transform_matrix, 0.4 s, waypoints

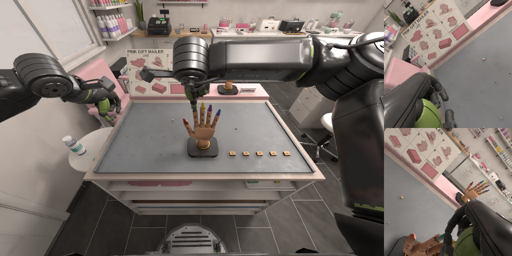R 481 -16 274, 10 -11 -99, 99 -7 11, 0, tips 18 38 106, 19 52 108, 7 46 63, -10 43 56, -22 42 51. L 464 270 236, 0 0 -100, -100 1 0, 7, tips 18 -31 106, 18 -63 108, 6 -43 74, -10 -40 66, -22 -39 60. Base. Head -1 46. Camera 104 1 543, 70 -1 -72, -2 -100 0
right matrix: 0.083 0.991 0.102 0.481 0.991 -0.072 -0.113 -0.016 -0.105 0.111 -0.988 0.274; gripper: 0.000; thumb: 0.018 0.038 0.106; index: 0.019 0.052 0.108; middle: 0.007 0.046 0.063; ring: -0.010 0.043 0.056; little: -0.022 0.042 0.051
left matrix: -0.007 -1.000 0.004 0.464 -1.000 0.007 -0.005 0.270 0.005 -0.004 -1.000 0.236; gripper: 0.007; thumb: 0.018 -0.031 0.106; index: 0.018 -0.063 0.108; middle: 0.006 -0.043 0.074; ring: -0.010 -0.040 0.066; little: -0.022 -0.039 0.060
base: 0.000 0.000 0.000
head: -0.016 0.799

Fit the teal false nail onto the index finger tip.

right matrix: 0.075 0.992 0.102 0.481 0.992 -0.064 -0.105 -0.017 -0.097 0.109 -0.989 0.269; thumb: 0.020 0.054 0.097; index: 0.023 0.034 0.093; middle: 0.007 0.046 0.062; little: -0.021 0.041 0.052
left index: 0.019 -0.064 0.108; middle: 0.006 -0.044 0.073; ring: -0.010 -0.041 0.065; little: -0.021 -0.039 0.059
head: -0.019 0.799
